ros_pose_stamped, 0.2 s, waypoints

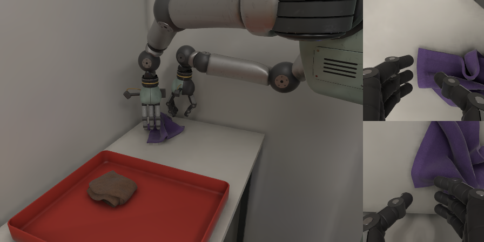R 673 -46 880, 11 2 -99, 81 58 10, 30, tips 0 -25 145, 23 23 147, 0 23 146, -23 23 147. L 666 106 880, -2 2 -100, 78 -62 -3, 29, tips 0 25 145, 23 -23 147, 0 -22 147, -23 -23 147. Base. Camera -138 696 1357, 67 -61 -43, -68 -74 0
right_pose: {position: {x: 0.6726, y: -0.0457, z: 0.8796}, orientation: {x: 0.455, y: 0.889, z: 0.033, w: 0.044}}
right_gripper: {position: 0.0304}
right_thumb: {thumb_x: 0.0000, thumb_y: -0.0248, thumb_z: 0.1454}
right_index: {index_x: 0.0230, index_y: 0.0232, index_z: 0.1467}
right_middle: {middle_x: 0.0000, middle_y: 0.0233, middle_z: 0.1464}
right_ring: {ring_x: -0.0230, ring_y: 0.0227, ring_z: 0.1465}
left_pose: {position: {x: 0.6663, y: 0.1060, z: 0.8799}, orientation: {x: -0.900, y: -0.436, z: 0.006, w: 0.012}}
left_gripper: {position: 0.0293}
left_thumb: {thumb_x: 0.0000, thumb_y: 0.0245, thumb_z: 0.1445}
left_index: {index_x: 0.0230, index_y: -0.0227, index_z: 0.1469}
left_middle: {middle_x: 0.0000, middle_y: -0.0225, middle_z: 0.1467}
left_ring: {ring_x: -0.0230, ring_y: -0.0227, ring_z: 0.1469}
base: {forward: 0.0000, left: 0.0000, turn_left: 0.000}

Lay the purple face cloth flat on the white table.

right_pose: {position: {x: 0.6715, y: -0.0457, z: 0.8518}, orientation: {x: 0.443, y: 0.896, z: 0.027, w: 0.026}}
right_gripper: {position: 0.0301}
right_thumb: {thumb_x: 0.0000, thumb_y: -0.0247, thumb_z: 0.1454}
right_index: {index_x: 0.0230, index_y: 0.0231, index_z: 0.1470}
right_middle: {middle_x: 0.0000, middle_y: 0.0234, middle_z: 0.1464}
right_ring: {ring_x: -0.0230, ring_y: 0.0224, ring_z: 0.1466}
left_pose: {position: {x: 0.6668, y: 0.1056, z: 0.8519}, orientation: {x: -0.911, y: -0.413, z: 0.001, w: 0.000}}
left_gripper: {position: 0.0301}
left_thumb: {thumb_x: 0.0000, thumb_y: 0.0252, thumb_z: 0.1446}
left_index: {index_x: 0.0230, index_y: -0.0230, index_z: 0.1474}
left_middle: {middle_x: 0.0000, middle_y: -0.0229, middle_z: 0.1472}
left_ring: {ring_x: -0.0230, ring_y: -0.0230, ring_z: 0.1474}
